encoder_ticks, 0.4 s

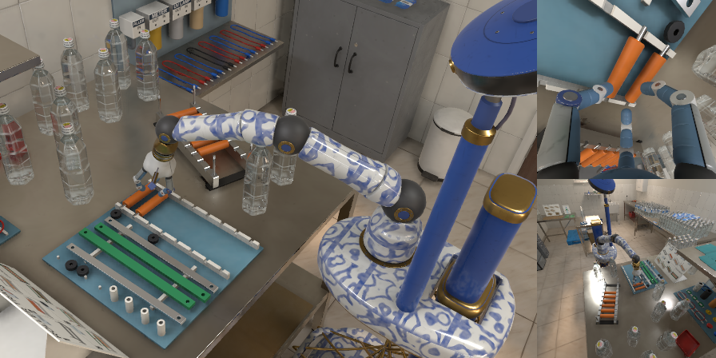R joints -25 59 -10 51 2 55 22, 714 221 81, 29 -1 -96, 96 -3 29, 45, tips 0 -30 147, 27 16 147, -26 15 147. Torso joints 577. Base. Camera -161 1090 1200, 37 -65 -66, -82 -56 9
1764,2723,1938,2630,2075,2668,2297,45,0,-30,147,27,16,147,-26,15,147,577,0,0,2048

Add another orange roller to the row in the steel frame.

1750,2742,1939,2615,2072,2659,2305,45,0,-30,147,27,16,147,-26,15,147,577,0,0,2048
